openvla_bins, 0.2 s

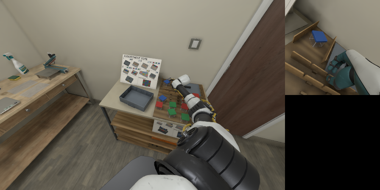R 327 -56 926, 1 67 74, 27 -72 65, 13, tips 15 33 125, 24 61 125, 6 61 126, -10 40 66, -21 39 60. Base. Head -40 43. Camera 661, 0 -72 -69

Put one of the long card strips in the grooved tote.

128 135 136 128 128 128 35 128 128 128 128 128 128 128 128 128 128 128 128 128 128 128 128 128 128 128 128
